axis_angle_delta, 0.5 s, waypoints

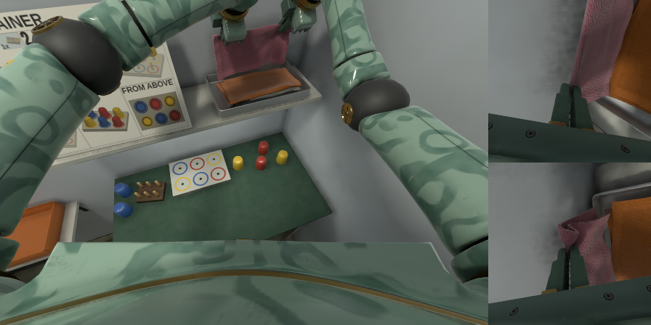R 720 -119 569, 66 23 -72, -67 -25 -70, 4. L 656 56 570, 67 24 -71, -67 -23 -71, 4. Base. Head 0 58. Camera 85 0 802, 53 0 -85, 0 -100 0

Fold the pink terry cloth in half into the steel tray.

right position: 0.0 0.0 0.0; rotation: -0.49 -0.84 -0.24 0.2; gripper: 0.0
left position: 0.0 0.0 0.0; rotation: -0.17 -0.96 0.21 0.2; gripper: 0.0
base: 0.0 0.0 0.0
